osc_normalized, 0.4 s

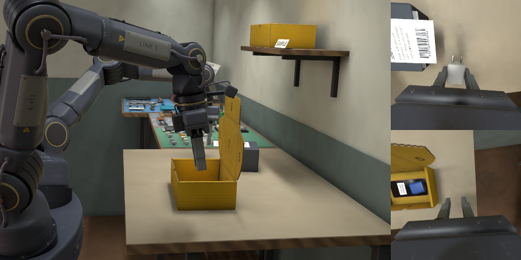R 447 -170 142, 17 -1 -98, -2 -100 1, 26. L 540 384 69, 0 -1 -100, -97 24 0, 39. Base. Camera 287 -1143 404, 15 97 -19, 99 -14 3

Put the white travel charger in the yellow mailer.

[0.000, 0.000, 0.000, 0.000, 0.000, 0.000, 0.53, -0.081, -0.197, 0.439, 0.008, -0.001, 0.360, 0.37, 0.000, 0.000, 0.000]
